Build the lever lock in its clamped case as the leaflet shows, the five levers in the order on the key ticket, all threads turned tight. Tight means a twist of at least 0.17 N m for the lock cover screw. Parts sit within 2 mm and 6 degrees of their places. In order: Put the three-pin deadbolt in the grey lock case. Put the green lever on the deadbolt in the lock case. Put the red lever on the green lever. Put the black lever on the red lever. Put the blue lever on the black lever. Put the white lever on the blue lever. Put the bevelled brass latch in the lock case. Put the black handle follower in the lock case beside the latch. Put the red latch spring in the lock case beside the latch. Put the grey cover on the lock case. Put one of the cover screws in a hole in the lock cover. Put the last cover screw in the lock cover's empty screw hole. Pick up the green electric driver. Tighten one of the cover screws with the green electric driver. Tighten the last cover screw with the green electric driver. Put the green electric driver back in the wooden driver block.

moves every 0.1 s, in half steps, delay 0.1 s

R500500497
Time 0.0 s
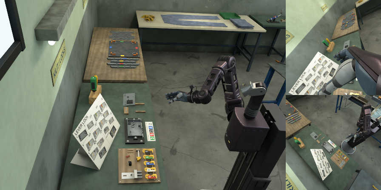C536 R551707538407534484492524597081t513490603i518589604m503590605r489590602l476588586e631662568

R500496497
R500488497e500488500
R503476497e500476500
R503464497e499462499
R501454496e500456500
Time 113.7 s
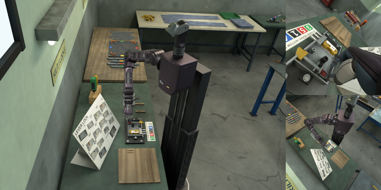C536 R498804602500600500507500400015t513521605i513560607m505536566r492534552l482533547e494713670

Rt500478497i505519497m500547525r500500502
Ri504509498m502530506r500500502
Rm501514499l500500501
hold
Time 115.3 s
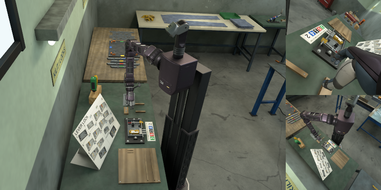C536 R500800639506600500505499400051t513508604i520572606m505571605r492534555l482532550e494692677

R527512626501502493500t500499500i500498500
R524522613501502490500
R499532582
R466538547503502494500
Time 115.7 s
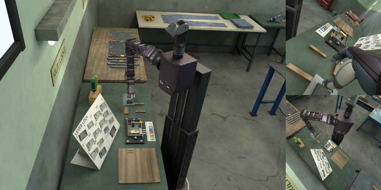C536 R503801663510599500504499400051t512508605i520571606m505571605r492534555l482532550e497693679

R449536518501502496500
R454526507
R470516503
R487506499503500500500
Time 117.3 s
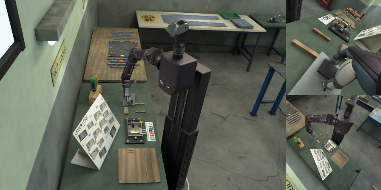C536 R495815670514599501503500400051t512508605i520571606m505571605r492534555l482532550e504710677

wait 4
R500498497
hold
hold
Rt500505500i500495500m500495500
R501498499503500500500
Rm500495500
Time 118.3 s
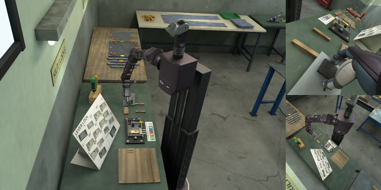C536 R495815670514599501503500400046t513510605i520568606m505569605r492534555l482532550e504710677

Rt500504500i500495500m500495500
Rt500504500i500495500m500495500
Rt500504500i500494500m500495500
R500500497t500499500i500499500m501500500
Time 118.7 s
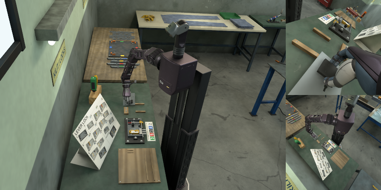C536 R495815670514599502503501400037t513514605i520564606m505564605r492534555l482532550e504710677

Rt501512498i499494499m500495499r500500499
Rt502525493i499488497m500490496r500500497l501501498
Rt503534489i499484496m499485495
Rt503532489
R503498497t503533488i498482495m499484495r500500498l500500498
Rr500500498
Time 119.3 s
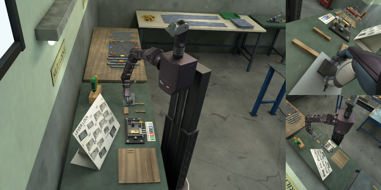C536 R495815670514599502503501400033t513516604i520562605m505562605r492534553l483533548e504710677

Rr500500498l500500498
hold
Rr500500498l500501498
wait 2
R501480496t504532488r500501498l500501498
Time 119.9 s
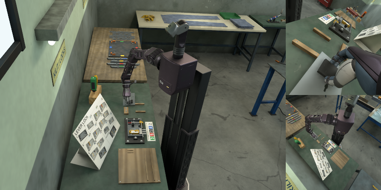C536 R495815670514599502503501400033t512517604i520562605m505562605r492534549l482534544e504710677

R502460489
R505444461499498501500
R511444431499498504500
R515448406t502517493i499489497m500489497r500501499
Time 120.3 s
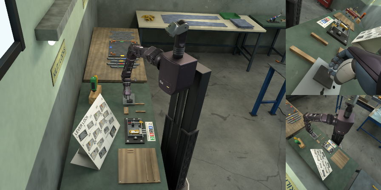C536 R496807665512599501503501400000t515542596i518548602m504548600r492535548l482535543e499699679

R517456394502498504500t501508498i499491498
R515468406t498486508i501503503m501504505r500499508l501498507
R511482446t498488508i501502503m501503505
Rt498491506i501500502m501501504
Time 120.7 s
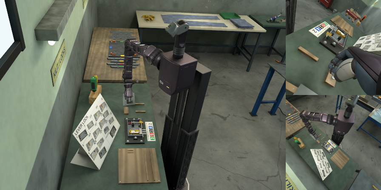C536 R498801649511599503504502400000t514538601i519549604m505547603r492534551l482533546e494692677

Rt500500502i501496500m500497501
R500500500500500500500t500502500i500497500m500499500l500500501
R498500514t500484500i500513500m500515500
R493500537500500497500t500474500i500522500m500521500
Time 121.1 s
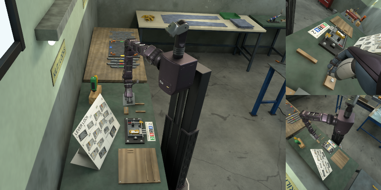C536 R498800649511599503504502400001t513534605i520548606m505547605r492534555l482533550e494691677

R487500566498498496500m500518500
R481502587i500512499m500512499
R482516586497498497500m500506500
R487534569i500502500
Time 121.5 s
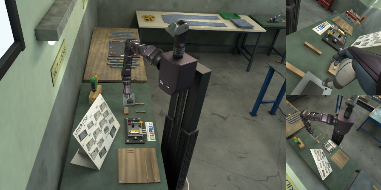C536 R496801662512599502505501400048t513509605i520569605m505568605r492534555l482533550e495692678

R492542544500498497500
R496538529
R498524511
R500510503
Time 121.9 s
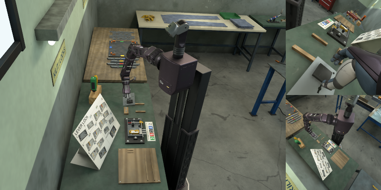C536 R494808671514599501506500400050t513508605i520571605m505570605r492534555l482533550e501702679

hold
hold
hold
R500512500496502499500
R503522500492502500500
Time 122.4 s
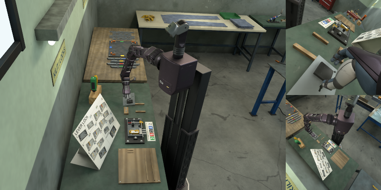C536 R494809671514599501506500400050t513508605i520571605m505570605r492534555l482533550e502704679

R504528498493502499500
R505526497
R503520497
R503512497
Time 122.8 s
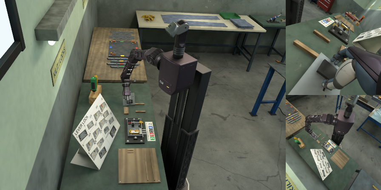C536 R495814671515599497505496400050t513508605i520571605m505570605r492534555l482533550e505712677

R500506497
hold
hold
R503502497
hold
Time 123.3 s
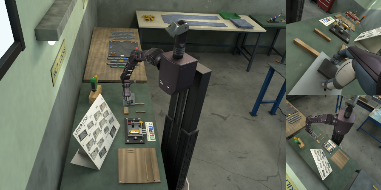C536 R495815671514599497505497400050t513508604i520571605m505570605r492534555l482533550e505714677

hold
Rt500506500i500495500m500495500
hold
Ri500495500m500495500
Ri500495500m500495500
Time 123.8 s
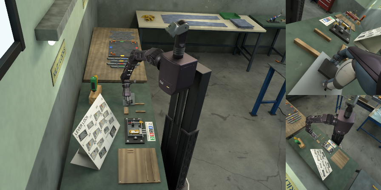C536 R495815671514599498505497400046t513508604i520567605m505567606r492534555l482533550e505713677

Ri500499500m500499500
Rt500505500
Rt500505500i500501500
Rt500505500
Rt500505500
Rt500505500
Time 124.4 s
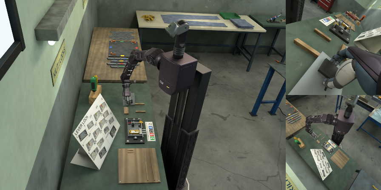C536 R495815671514599498505497400042t513512605i520566606m505566606r492534555l482533550e505713677

Rt500505500
Rt500506500i499496500m500496499
Rt501518496i499490498m500490497r500500498l500500498
Rt503529491i499485497m499484495
Rt503530490i499484496m499484495r500500497
Rt503530489i498482496m499482494l501500498
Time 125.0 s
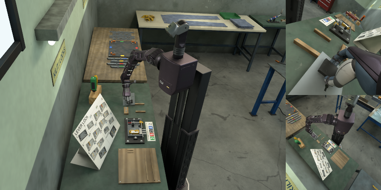C536 R495815671514599498505497400034t513518604i520564605m505564605r492534554l482533548e505713677

Rr500500498
Rr500500498l501500498
Rr500500498l500500498
hold
Ri499483496r500500498l500500498
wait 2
R501498499r499501498l500501499
R501494499
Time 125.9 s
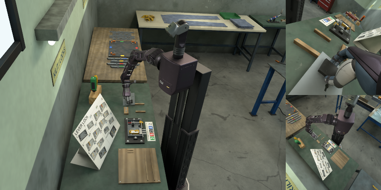C536 R495815671514599497505497400033t513518604i520563605m505563605r492534549l483533544e505714677

R501486499499500501500
R500478497
R500470497
R501468496
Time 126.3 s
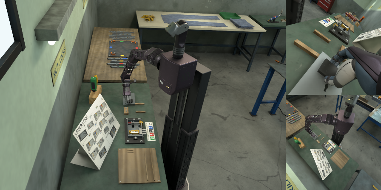C536 R495812671514599496505496400033t512517604i520563605m505563605r491535548l482534543e505710678

R501476496
R500484497
hold
R500494497
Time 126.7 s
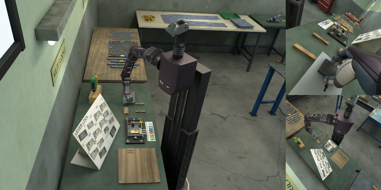C536 R495810671514599496505496400033t512517604i520563605m505563605r491535548l482534543e503707679

hold
hold
R502482486
R503470473
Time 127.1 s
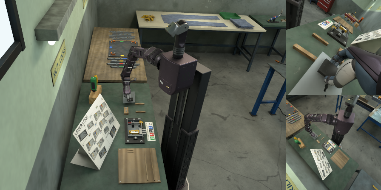C536 R495809671514599496505495400033t512517604i520563605m505563605r491535548l482534543e503706679

R507464450501500501500
R511466434503500503500
R513468423
R513472420503500503500
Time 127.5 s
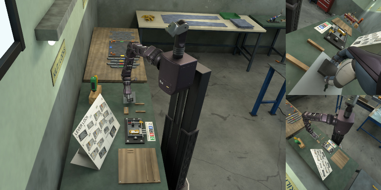C536 R496804662513599497505496400033t512517604i520563605m505562605r491535548l482534543e499698679

R513476420
R514480421500498503500
R513482420500498503500
R513484420502498504500
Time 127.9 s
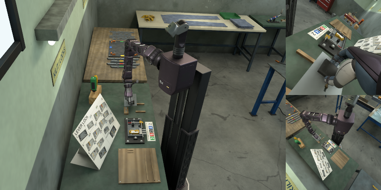C536 R499800647511599498506497400033t512517604i520563605m505562605r491535548l482534543e495692678

R513486420502500504500
R513488420502500504500
R513490417
R514494419501500501500
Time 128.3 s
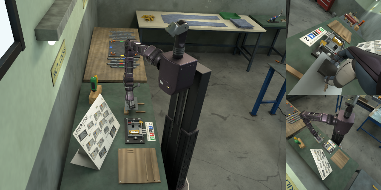C536 R501798632509600499506498400033t512517604i520563605m505562605r491535548l482534543e494692677

R514496419502500504500
R511498419
R511498416502498504500
R510500417
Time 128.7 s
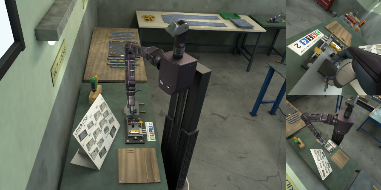C536 R503798617507600499506499400033t513517604i520563605m505562605r491535548l482534543e495698676

R511502419t502532489m500484495r500501499l500501499
R513504420502500504500
R514504419
R514506419502500504500
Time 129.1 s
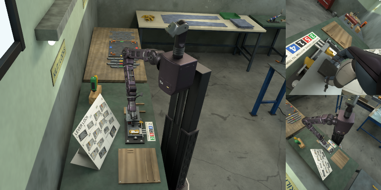C536 R505799602505600500507500400033t512517604i520562605m505562605r491535547l482535543e490706670

R514506419
R514508419502498504500
R513508420e487552448
R513508423502498504500e489548447
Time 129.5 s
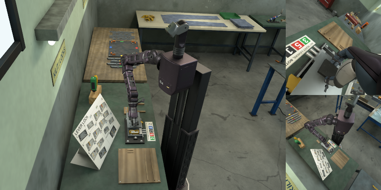C536 R508802585502600501508500400033t511517604i520562605m505562605r491536547l482535542e488720660

R511506437e492540455
R510504450e497532465
R506500473501500501500e499516480
Rt505532488r500501500e500504492
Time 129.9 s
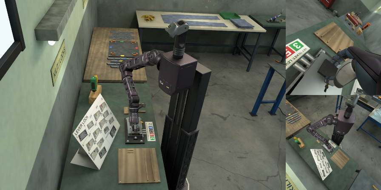C536 R509803575501600501508501400033t511517604i520562605m505562605r491536547l482535542e487726653

R501496499
hold
hold
hold
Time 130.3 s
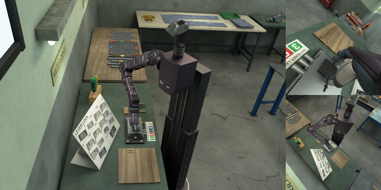C536 R509803575501600501508501400033t513516604i520562605m505562605r492536547l482535542e487726653

hold
R503498500
hold
hold
R501498499
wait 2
R501498499501500501500
R501500499502500504500
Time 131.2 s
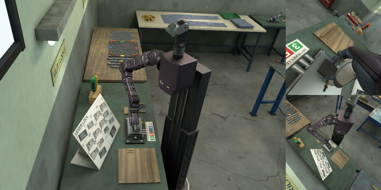C536 R509803575501600501508501400033t513516604i520562605m505562605r492536547l482535542e487726653

R500504497
R500508497502500504500
R500510497
R501510499
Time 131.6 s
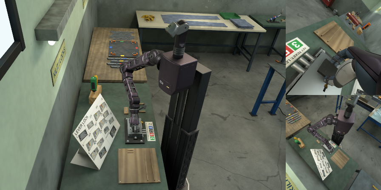C536 R509805575499600501508501400033t513516604i520562605m505562605r492536547l482535542e488727653

R503510497
R503510497
R501508499
R500504500
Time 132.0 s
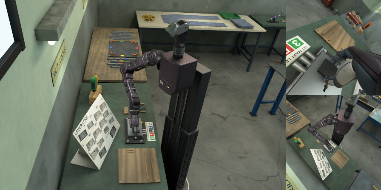C536 R509807575499600501508501400033t513516604i520562605m505562605r492536547l482535542e489729652

hold
hold
R503500500
R503500500500498500500t502532488m500485495
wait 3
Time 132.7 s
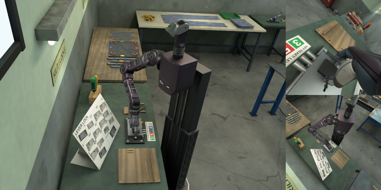C536 R509807575499600501509501400033t513516604i520562605m506562605r492536547l482535542e489729652

R501498499
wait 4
R501498499
hold
hold
R501500499t501524494i499489498m499489497
Rt500507499i500497499m500497499
Rt500499500i500501500m500501500
Rt500497500i500504500m500503500
Rt500494499i500505500m500505500
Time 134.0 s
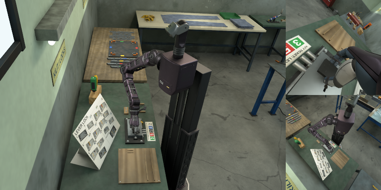C536 R509807575499600501509501400037t513514605i520564605m506564605r492536547l482535542e489729652

Rt500492499i500508500m500508500r500500501l500499501
Rt500495500i500503500m499504500r500498505l500498504
Rt500499500m499501500r500499504l500499503
R501498499t500502500r500498506l501499505
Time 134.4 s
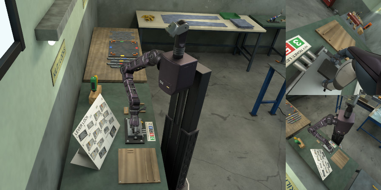C536 R509807575499600501509501400050t513507604i520570605m506570605r492535550l482533545e489729652

R501492499t500502500r500499504
R501482499r500499504l500500503
R500472497
R500468497l500500501
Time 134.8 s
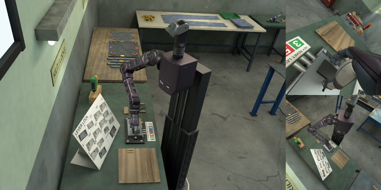C536 R509805575499600501509501400047t513510604i520569605m505569605r492534555l482533549e488728652

R500478497
hold
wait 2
Ri500501500m500498500
Rt500495501i498506501m499488495
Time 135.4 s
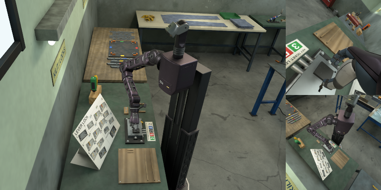C536 R509802575499600501509501400047t513510604i520569605m505569605r492534555l482533550e487726653

Rt500488501i496513501m499473480
Rt500483499i494515499m500471465
Rt500485498i495513497m500482468
hold
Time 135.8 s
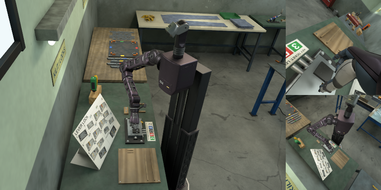C536 R509802575499600501509501400053t513496605i515583606m504539578r492534555l482533550e487726653

Ri498504499m501499491
Rm500499495
Rm500500496
R501500501t500505501i500496501m500500498
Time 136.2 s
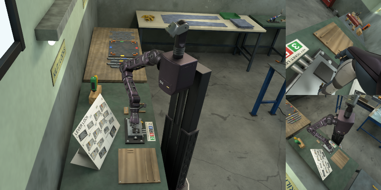C536 R509802575499600501509501400061t513489603i513589604m505537564r492534555l482533550e487726653

R512498519t500510499i500490499
R522496544500498500500t500514494i500489496
R504492576t500514488i500486487
R470492602499496499500t500511488i500489488
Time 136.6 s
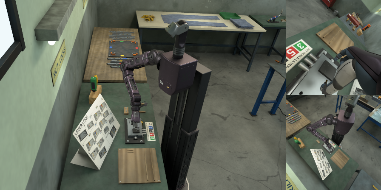C536 R512801580499600501510501400042t513502601i513577602m505537562r492534555l482533550e489725656

R440492618499496499500t501511492i501490492
R426494624t501510497i501490498
R440496621500496500500i501489500
R464498618t500503500i500495500
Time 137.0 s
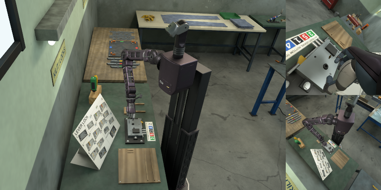C536 R501800603499600500512500401022t514516591i514563592m505537562r492534555l482533550e489709668

R488502613i501496500
R500506602501498499500i500498500
R506510592t500501500
R500516581500498500500t501504500
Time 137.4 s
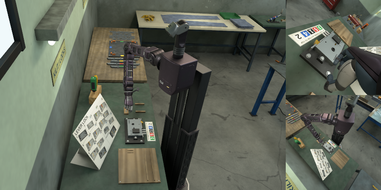C536 R498800624500600500514500401017t514518591i514557592m505537562r492534555l482533550e493698675

R479530565500498500500t500502499i500498499
R460542545500496500500i500500499
R457540524t500501499i500498499e494534486
R468530509t500504499i500496499m500500498r500500498l500500499
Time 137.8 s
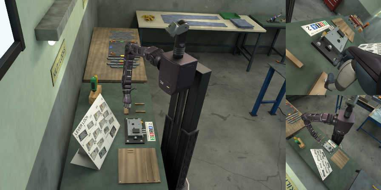C536 R493806635500600499516499401014t514520590i514556591m505537562r492534555l482533550e495698676

R482514500t501507498i501493498m500500497l501500498
R496506499t500501501i499502501m500500501r500500501l500500501
Ri499504501m500500502r500500501
hold
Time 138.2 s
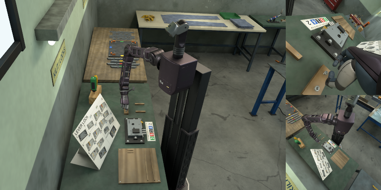C536 R490809636500600500516500401009t514524590i515554591m505536561r492534555l482533549e494702675

hold
R500508497
R500518497
R500526497
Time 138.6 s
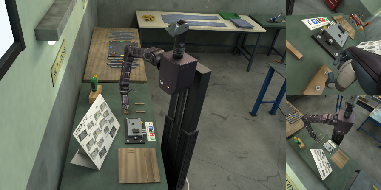C536 R490810636500600500516500401012t514522591i514557591m505537562r492534555l482533550e494702675

R501526499
R501522499
R501516499
R499510499
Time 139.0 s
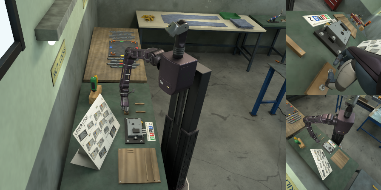C536 R490815636500600500516500401012t514522591i514557591m505537562r492534555l482533550e495707673

R500504497
hold
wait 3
R500498497
hold
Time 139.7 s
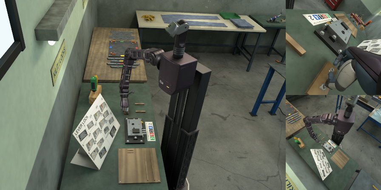C536 R490816636500600500516500401012t514522591i514557591m505537562r492534555l482533550e495708673

hold
R500500497
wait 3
R499498499
hold
hold
R500500497
